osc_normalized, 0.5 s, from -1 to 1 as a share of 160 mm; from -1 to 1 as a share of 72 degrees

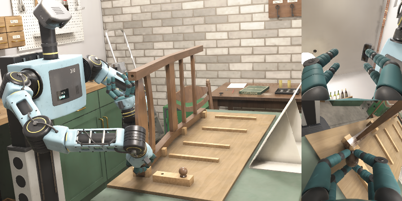R 517 -140 89, -30 69 -65, 52 69 50, 6, tips 19 -10 130, 19 12 130, -19 8 130, -19 -7 130. L 286 131 339, -23 0 97, -97 0 -23, 58, tips 19 37 131, 19 -37 131, -19 -37 131, -19 36 131. Base. Camera 1145 -1268 599, -44 87 -22, 90 44 -7

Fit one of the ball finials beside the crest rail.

[-0.089, -0.053, -0.148, 0.013, 0.267, -0.285, 1.00, 0.000, 0.000, 0.000, 0.006, -0.003, -0.008, 0.000, 0.000, 0.000, 0.000, 0.000, 0.000, 0.000, 0.000, 0.000, 0.000, 0.000, 0.000, -0.04, 0.000, 0.000, 0.000, 0.000, 0.000, 0.000, 0.000, 0.000, 0.000, 0.000, 0.000, 0.000, 0.000, 0.000, 0.000]
